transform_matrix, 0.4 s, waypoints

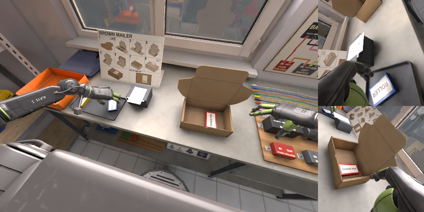R 423 -324 160, 9 10 -99, 67 73 14, 96, tips 15 -12 123, 23 103 125, 6 106 125, -10 40 66, -21 39 59. L 420 402 46, 29 14 -95, -47 88 -1, 66, tips 15 -7 124, 24 -89 126, 6 -87 126, -10 -40 66, -21 -39 59. Base. Head 16 54. Camera 91 21 594, 56 16 -81, 28 -96 0
right matrix: -0.736 0.672 0.089 0.423 0.677 0.728 0.103 -0.324 0.005 0.136 -0.991 0.160; gripper: 0.096; thumb: 0.015 -0.012 0.123; index: 0.023 0.103 0.125; middle: 0.006 0.106 0.125; ring: -0.010 0.040 0.066; little: -0.021 0.039 0.059
left matrix: -0.834 -0.472 0.285 0.420 -0.451 0.881 0.140 0.402 -0.318 -0.012 -0.948 0.046; gripper: 0.066; thumb: 0.015 -0.007 0.124; index: 0.024 -0.089 0.126; middle: 0.006 -0.087 0.126; ring: -0.010 -0.040 0.066; little: -0.021 -0.039 0.059
base: 0.000 0.000 0.000
head: 0.280 0.947

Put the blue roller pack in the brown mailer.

right matrix: -0.736 0.672 0.088 0.423 0.677 0.728 0.103 -0.324 0.005 0.135 -0.991 0.159; index: 0.024 0.105 0.124; ring: -0.010 0.041 0.066; little: -0.022 0.040 0.059
left matrix: -0.834 -0.472 0.286 0.420 -0.450 0.882 0.142 0.402 -0.319 -0.010 -0.948 0.023; gripper: 0.062; thumb: 0.014 -0.008 0.124; index: 0.024 -0.085 0.126; middle: 0.006 -0.085 0.126; little: -0.020 -0.039 0.059
